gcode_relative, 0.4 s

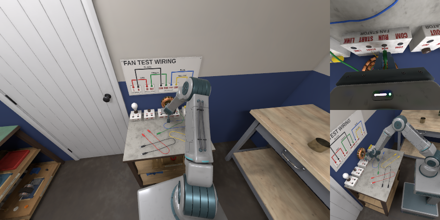R 718 -89 83, 68 -11 -72, 15 99 0, 12. Base. Head -16 42. Camera 4 127 770, 72 -20 -67, -27 -96 0

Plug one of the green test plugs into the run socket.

G91 G1 X-0.3 Y0.3 Z-10.2 A0.0 B0.0 C0.0 S0.0
